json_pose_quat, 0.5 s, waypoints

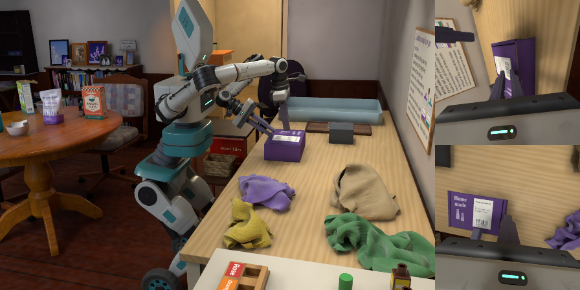R 526 -151 157, 14 13 -98, 0 -99 -13, 0. L 445 -42 102, 83 1 -56, -56 -1 -83, 14. Base. Camera 722 -1744 609, -28 91 -31, 96 28 -3
{"right": {"position": [0.526, -0.151, 0.157], "rotation": [0.065, -0.995, 0.006, -0.069], "gripper": 0.000}, "left": {"position": [0.445, -0.042, 0.102], "rotation": [0.334, -0.629, 0.621, -0.329], "gripper": 0.014}, "base": [0.000, 0.000, 0.000]}

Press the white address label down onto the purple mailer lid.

{"right": {"position": [0.566, -0.053, 0.121], "rotation": [0.008, -0.999, -0.006, -0.052]}, "left": {"position": [0.396, -0.038, 0.095], "rotation": [0.239, -0.574, 0.722, -0.304]}}
